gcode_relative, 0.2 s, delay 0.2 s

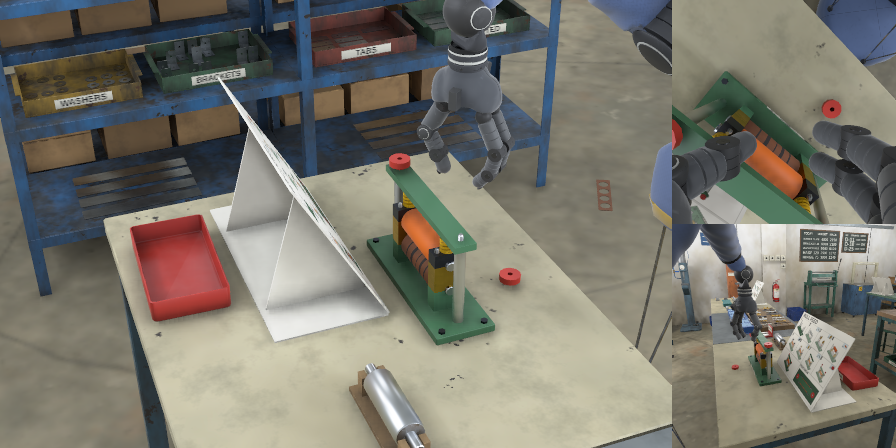R 565 -192 196, 0 0 -100, -50 87 0, 47, tips 0 -36 176, 15 34 178, -15 34 178. Base. Camera 1438 1013 1034, -39 -75 -54, -87 49 -3

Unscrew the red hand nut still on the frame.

G91 G1 X13.9 Y-24.8 Z9.8 A0.1 B0.2 C-8.5 S47.6
